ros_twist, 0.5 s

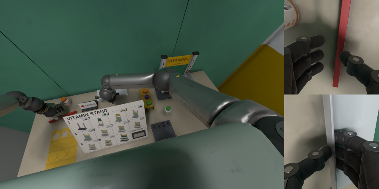R 585 106 87, 46 2 -89, 89 1 46, 0, tips 0 -8 143, 23 7 146, 0 7 146, -23 6 146. L 551 498 55, 19 4 -98, -95 -23 -20, 22, tips 0 21 145, 23 -19 146, 0 -19 146, -23 -19 146. Base. Camera 124 -11 785, 52 -12 -84, -23 -97 0

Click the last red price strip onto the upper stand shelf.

right_twist: {linear: {x: -0.032, y: -0.097, z: 0.179}, angular: {x: 0.31, y: -0.13, z: -0.04}}
right_gripper: {position: 0.000}
right_thumb: {thumb_x: 0.000, thumb_y: -0.003, thumb_z: 0.002}
right_index: {index_x: 0.000, index_y: 0.000, index_z: 0.000}
right_middle: {middle_x: 0.000, middle_y: -0.003, middle_z: -0.003}
right_ring: {ring_x: 0.000, ring_y: -0.002, ring_z: -0.002}
left_twist: {linear: {x: 0.000, y: 0.000, z: 0.000}, angular: {x: 0.00, y: 0.00, z: 0.00}}
left_gripper: {position: 0.022}
left_thumb: {thumb_x: 0.000, thumb_y: 0.000, thumb_z: 0.000}
left_index: {index_x: 0.000, index_y: 0.000, index_z: 0.000}
left_middle: {middle_x: 0.000, middle_y: 0.000, middle_z: 0.000}
left_ring: {ring_x: 0.000, ring_y: 0.000, ring_z: 0.000}
cmd_vel: {linear: {x: 0.000, y: 0.000}, angular: {z: 0.000}}
